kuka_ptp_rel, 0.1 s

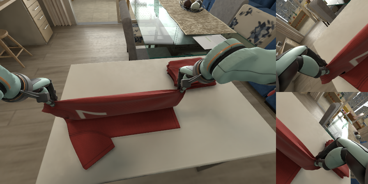R joints 81 84 -58 135 93 -93 102, 464 -217 170, -4 0 -100, 100 1 -4, 0, tips 13 28 105, 18 41 105, 3 41 106. L joints 101 87 -81 137 91 -85 106, 456 216 169, -4 0 -100, -100 -1 4, 0, tips 12 -29 105, 18 -41 105, 3 -42 106. Torso joints 174. Base. Head -8 38. Camera 190 -12 504, 63 -11 -77, -14 -99 3

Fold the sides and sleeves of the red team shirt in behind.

R: PTP_REL {A1 -0.57, A2 -1.09, A3 -0.45, A4 -1.43, A5 -0.80, A6 0.37, A7 -0.62}
R: GRIP(0.0)
L: PTP_REL {A1 -0.77, A2 -1.05, A3 -0.27, A4 -1.63, A5 -0.50, A6 0.61, A7 -1.02}
